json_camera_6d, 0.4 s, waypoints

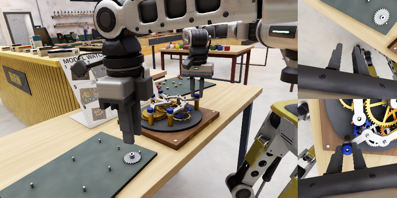R 187 -19 759, 7 93 36, -91 -9 41, 20. L -32 67 383, 7 93 36, 39 -36 85, 22. Base. Camera 363, -7 -93 -36
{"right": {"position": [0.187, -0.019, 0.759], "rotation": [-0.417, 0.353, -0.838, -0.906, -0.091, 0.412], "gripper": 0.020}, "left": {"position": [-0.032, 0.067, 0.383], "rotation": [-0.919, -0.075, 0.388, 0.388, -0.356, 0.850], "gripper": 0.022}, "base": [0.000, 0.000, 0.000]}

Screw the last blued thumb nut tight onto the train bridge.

{"right": {"position": [0.187, -0.019, 0.759], "rotation": [-0.964, 0.156, -0.214, -0.255, -0.331, 0.908], "gripper": 0.000}, "left": {"position": [-0.032, 0.067, 0.383], "rotation": [-0.919, -0.074, 0.388, 0.387, -0.356, 0.850], "gripper": 0.022}, "base": [0.000, 0.000, 0.000]}
